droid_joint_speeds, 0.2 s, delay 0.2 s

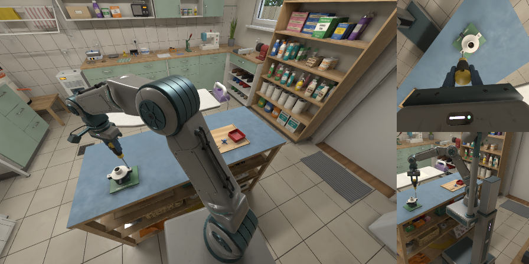R joints -30 27 17 85 -8 69 83, 463 361 254, 0 0 -100, 58 82 0, 31. Torso joints 552. Base. Head -18 44. Camera 1 125 708, 68 -22 -70, -30 -95 0

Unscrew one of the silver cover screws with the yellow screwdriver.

[0.11, 0.03, 0.14, -0.02, -0.04, 0.02, -0.69, 0.81, 0.000, 0.000, 0.000, 0.00, 0.00, 0.00]
